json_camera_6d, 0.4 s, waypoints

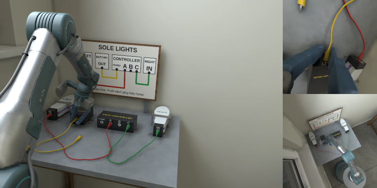R -341 129 1016, -40 83 38, -89 -45 5, 19. Base. Camera 521, 6 -94 -34
{"arm": {"position": [-0.341, 0.129, 1.016], "rotation": [-0.208, 0.317, -0.926, -0.891, -0.452, 0.045], "gripper": 0.019}, "base": [0.000, 0.000, 0.000]}

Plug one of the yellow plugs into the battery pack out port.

{"arm": {"position": [-0.317, 0.114, 0.968], "rotation": [-0.213, 0.320, -0.923, -0.890, -0.454, 0.048], "gripper": 0.030}, "base": [0.001, 0.001, 0.000]}
